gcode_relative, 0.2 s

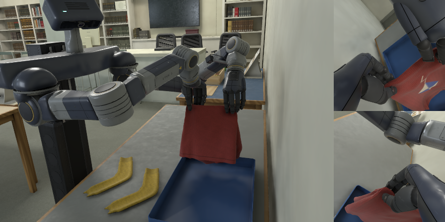R 413 184 284, 0 3 -100, -18 98 3, 1, tips 17 42 123, 20 59 127, 3 55 126, -13 49 122, -28 50 109. L 554 210 284, 0 3 -100, -19 98 3, 2, tips 14 -33 124, 21 -50 126, 3 -51 126, -13 -47 121, -28 -49 109. Base. Camera 816 -683 599, -48 82 -32, 87 49 -5

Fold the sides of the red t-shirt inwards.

T1 G91 G1 X-13.7 Y15.1 Z3.9 A-0.6 B0.0 C0.1 S0.0
T2 G91 G1 X-14.0 Y14.8 Z4.3 A-0.4 B-0.2 C-0.1 S0.0
